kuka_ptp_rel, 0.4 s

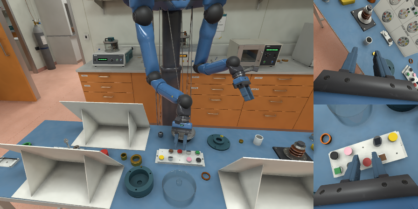R joints -21 12 82 -24 -70 -133, 595 -112 58, 51 -22 -83, -38 -92 0, 31. L joints 15 -18 135 0 -72 -160, 448 314 204, 69 19 -70, 48 -84 24, 40. Torso joints 793. Base. Camera 1147 -290 647, -85 11 -51, 15 99 -3

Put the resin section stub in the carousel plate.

R: PTP_REL {A1 -0.15, A2 0.23, A3 -4.38, A4 -0.79, A5 3.74, A6 2.02}
L: PTP_REL {A1 0.06, A2 -0.10, A3 0.10, A4 0.05, A5 0.03, A6 -0.05}
